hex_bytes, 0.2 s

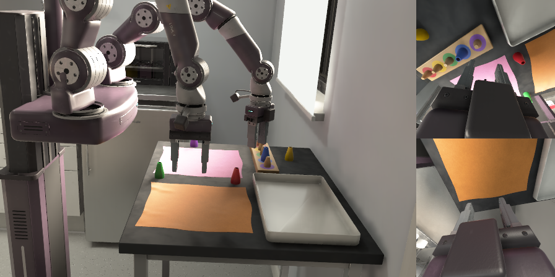R -27 368 922, 0 100 0, 100 0 -2, 59. L 175 407 1254, 0 100 0, -65 0 -76, 48. Base. Camera 1373, 1 31 95, 100 -5 0

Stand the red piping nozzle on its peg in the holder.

8008008008008008005F5820A2280B81880973C75D800800800
